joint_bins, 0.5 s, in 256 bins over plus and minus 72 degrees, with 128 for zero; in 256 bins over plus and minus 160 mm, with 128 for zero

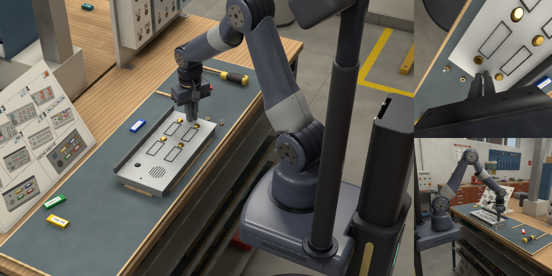R joints 20 38 92 0 50 -167, 472 -145 59, 0 0 -100, 54 84 0, 8. Torso joints 542. Base. Camera -330 1218 1293, 37 -67 -64, -88 -47 -2

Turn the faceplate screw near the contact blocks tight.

128 128 128 128 128 191 0 128 128 128 128
